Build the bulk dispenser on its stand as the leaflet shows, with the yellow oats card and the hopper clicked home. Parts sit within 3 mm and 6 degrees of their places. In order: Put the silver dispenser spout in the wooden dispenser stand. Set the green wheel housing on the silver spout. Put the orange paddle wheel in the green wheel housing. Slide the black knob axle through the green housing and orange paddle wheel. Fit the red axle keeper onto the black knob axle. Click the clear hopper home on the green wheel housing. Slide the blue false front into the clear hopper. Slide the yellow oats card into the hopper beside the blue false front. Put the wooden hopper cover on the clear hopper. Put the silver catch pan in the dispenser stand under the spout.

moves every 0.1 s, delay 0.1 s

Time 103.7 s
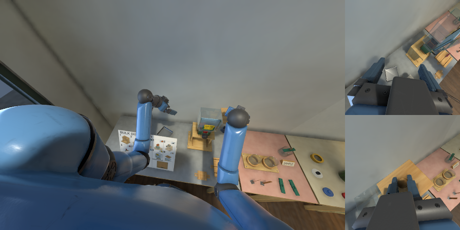C552 R585628351546565561580500441027e556648257 L496646374554577534553500415094e457651292

R453503521497501503500
R457507518497501503500
R463509515497501502500
R476511510498501502500
R489511504
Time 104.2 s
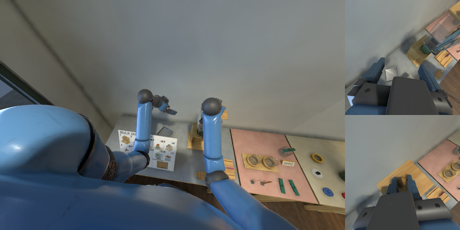C552 R562632361544570556579500438027e546643268 L496646374554577534553500415094e457651292

R497506501
R500502499
hold
hold
hold
